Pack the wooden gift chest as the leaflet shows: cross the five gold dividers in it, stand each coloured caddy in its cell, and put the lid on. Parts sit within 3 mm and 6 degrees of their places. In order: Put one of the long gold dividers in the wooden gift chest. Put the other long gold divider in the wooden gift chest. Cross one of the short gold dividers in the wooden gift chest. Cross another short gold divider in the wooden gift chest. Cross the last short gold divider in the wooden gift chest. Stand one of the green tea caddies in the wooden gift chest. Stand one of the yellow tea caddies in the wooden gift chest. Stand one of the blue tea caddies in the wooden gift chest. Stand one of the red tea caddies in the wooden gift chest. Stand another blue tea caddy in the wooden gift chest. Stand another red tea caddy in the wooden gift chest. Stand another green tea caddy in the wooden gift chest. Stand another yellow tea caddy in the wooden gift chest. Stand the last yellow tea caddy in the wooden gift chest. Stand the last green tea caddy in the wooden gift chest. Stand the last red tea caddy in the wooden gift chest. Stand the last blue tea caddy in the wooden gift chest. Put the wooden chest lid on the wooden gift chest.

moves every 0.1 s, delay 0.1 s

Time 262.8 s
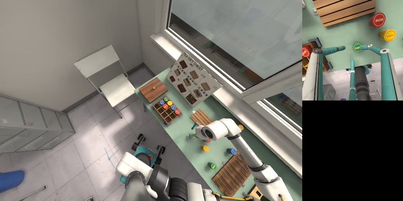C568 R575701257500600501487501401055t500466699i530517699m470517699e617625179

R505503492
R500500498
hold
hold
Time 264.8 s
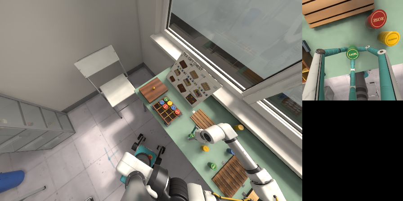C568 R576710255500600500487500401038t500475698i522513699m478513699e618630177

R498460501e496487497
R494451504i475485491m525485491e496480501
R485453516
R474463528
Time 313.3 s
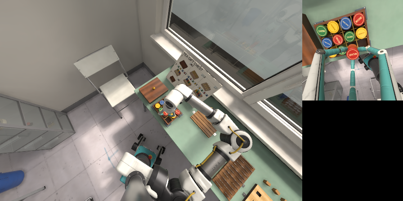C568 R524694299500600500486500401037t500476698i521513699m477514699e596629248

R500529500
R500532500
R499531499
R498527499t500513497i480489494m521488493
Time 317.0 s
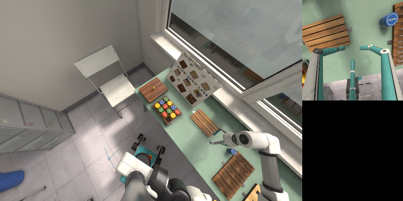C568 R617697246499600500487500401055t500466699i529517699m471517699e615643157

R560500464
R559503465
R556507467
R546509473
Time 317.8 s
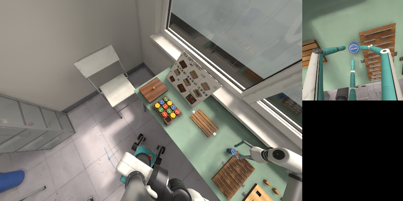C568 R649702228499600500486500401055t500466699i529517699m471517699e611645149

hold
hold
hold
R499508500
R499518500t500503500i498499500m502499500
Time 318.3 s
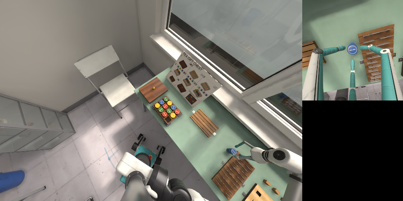C568 R650702228500600500486500401055t500466699i529517699m471517699e611645148

R499525500t500504499i496497499m504497499
R499525500t500510498i488493498m512493498
R498516500t500501500i499499500m501499500
Rt500497501i504502501m496502501
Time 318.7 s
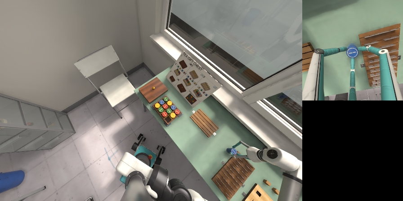C568 R650710228500600500487500401041t500472698i523514698m477513698e610646148

Rt500496501i505503501
R499499500t500502501i499499501m501499501
Rt500504500i497498500m503498500
Rt500505500i496498500m504498500
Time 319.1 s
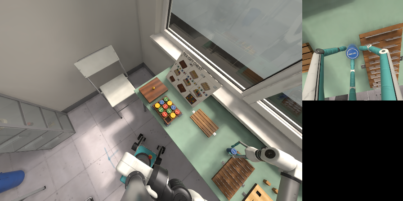C568 R650711228500600500486500401044t500472700i525514699m475514699e610646147

Rt500502500i498499500m502499500
Rt500509497i490494497m510494497
Rt500518495i478487493m521488493
R498496499t500523492i472484489m528484489
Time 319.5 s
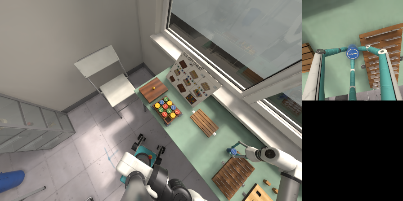C568 R650711228500600500486500401039t500475699i523513699m478513699e610646147

R498486499t500520494i474484490m526484490
R498473500t500519495i476484491m525485491
R496456502t500518495i476484491m524485491
R490447505t500517495i477485491
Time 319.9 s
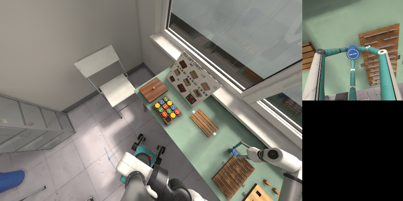C568 R649704228500600500486500401038t500476698i522513699m478513699e611645148

R474452513i477486492m523486492
R458466521
R445482527
R439492530e506495515
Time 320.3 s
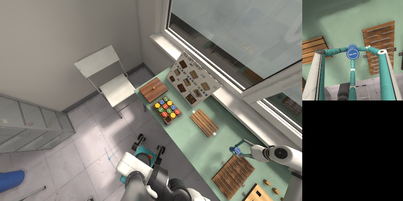C568 R638692234500600500487500401038t500476698i522514699m478513699e612644152

R438497531e507495517
R437498531e508494522
R437499531e508495525
R437499532t500516496i478486492m522486492e509494530
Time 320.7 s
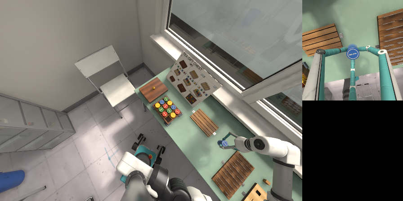C568 R618691245501600500486500401038t500476698i522514699m478513699e615642159

R437498531
R437498531
R437498532
R437498531
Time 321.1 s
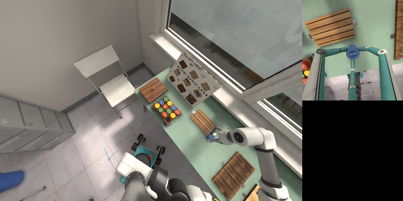C568 R597691255501600500486500401038t500475699i522513699m478513699e618639172

R436499531
R437499531e501490554
R437499531e498489557
R437498531e495489559
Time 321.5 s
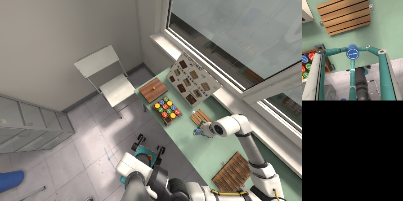C568 R576691266501600500486500401038t500475699i522513699m478513699e619635191

R436499531e492491560
R437499532e487491563
R437499532e483491563
R437500531
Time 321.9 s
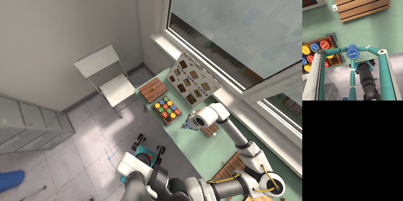C568 R555691277501600500486500401038t500475699i522513699m478513699e615631214

R439502530
R442505528
R452506524
R463507518
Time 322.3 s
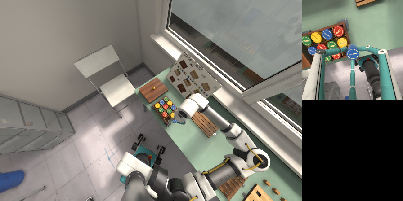C568 R536693286501600499486500401038t500475699i522513699m478513699e606630234

R478504510
R489502504
hold
hold
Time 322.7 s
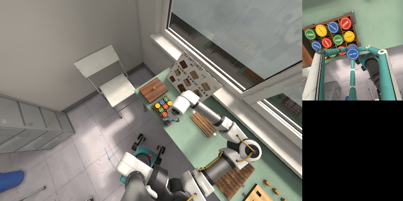C568 R531694289500600500486500401038t500475699i522513699m478513699e603630239

hold
R499508500
R499518500
R499528499e503514499
R498532499e503515499
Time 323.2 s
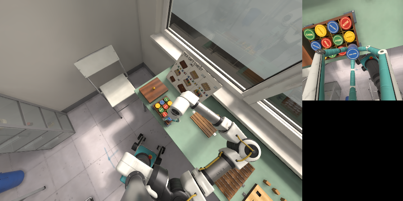C568 R531698289500600500486500401038t500475699i522513699m478513699e604633239

R498531499
R498528499t500511497i484490494m516490494
R499518500t500504499i494496498m505496498
Rt500499500i501500500m499500500
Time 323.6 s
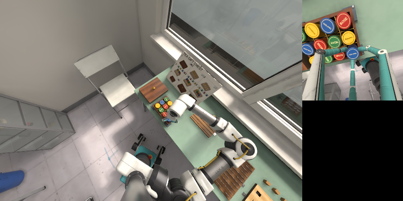C568 R531708289500600500487500401038t500475699i522513699m478513699e604637239

Rt500499500i501501500m499501500
Rt500499500i501501500m499501500
Rt500498500i502501500m499501500
Rt500494500i505502500m496503500
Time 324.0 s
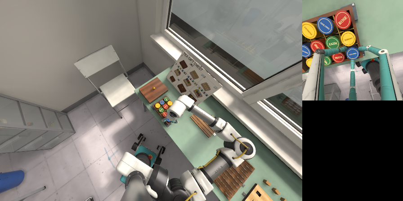C568 R531710289500600500487500401043t500473699i524515699m476514699e604637239

Ri505502500m495503500
Rt500496500
hold
R499497499t500499501
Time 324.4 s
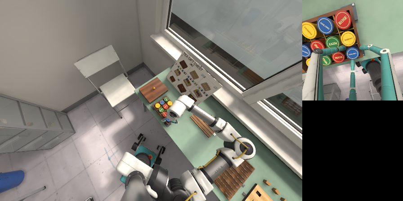C568 R531710289500600500486500401055t500466699i529517699m471517699e604637239

R499487499
R498475501t500502500i498499500m501499500
R495461508t500505500i496498501m503498501
R490455518t500505500
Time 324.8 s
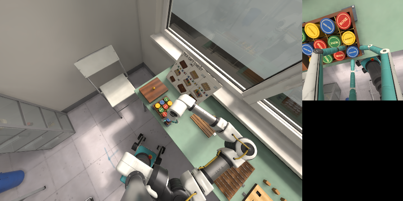C568 R531703290500600500486500401051t500468699i528516699m472516699e604634240

R483463535t500505500i496498500m504498500
R477478549t500501499m502499499
R473491559t500507499i491495498m509495498e464494541
R471497562t500501500i499499500m501499500e460497542
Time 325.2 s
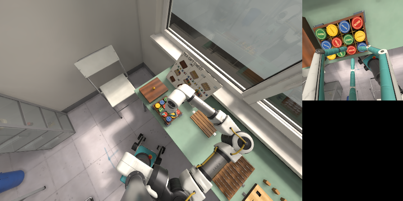C568 R525694304500600499487499401039t500474699i522513699m477514699e594629251

R471499562t500503500i496498499m503498500e457497540
R471499562t500498501i503502501m498501501
R471499563
R471499563
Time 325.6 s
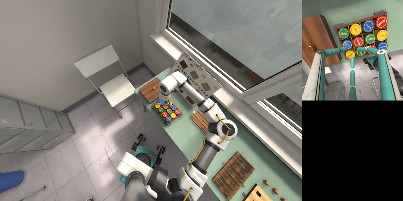C568 R515694325500600499486499401038t500474700i522513699m478513699e578628264

R471500563
R471500562
R472502561
R474505558
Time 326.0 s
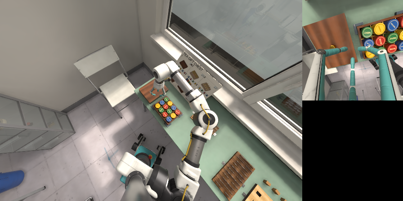C568 R506694346500600499487499401039t500474700i523513700m478513699e558629275

R478507548
R483506536
R490504521
R495501510
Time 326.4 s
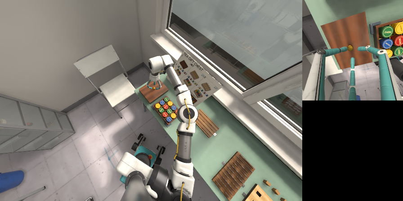C568 R500696360500600499486499401039t500474700i523513700m478513699e540632280

hold
hold
hold
hold
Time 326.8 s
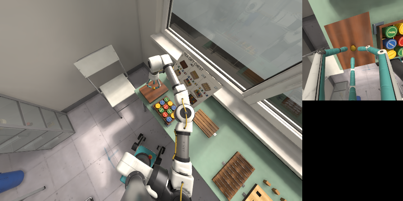C568 R500696361500600500486500401039t500474700i523513700m478513699e539632280

hold
R500499498
hold
R501499498
R500499498
hold
